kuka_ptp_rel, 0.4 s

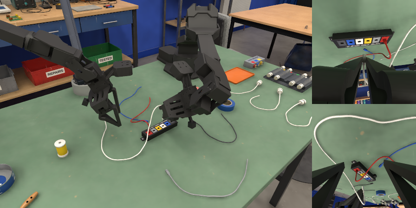R joints 61 23 93 0 37 -7, 317 2 869, 22 41 -89, -92 39 -5, 66. L joints 34 51 51 34 110 -143, 386 122 871, -70 -17 -69, 7 -98 17, 5. Camera 816 -196 1268, -69 46 -56, 54 84 1

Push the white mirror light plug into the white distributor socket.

L: PTP_REL {A1 0.00, A2 0.03, A3 3.21, A4 0.05, A5 -2.74, A6 -2.13}
L: GRIP(0.4)
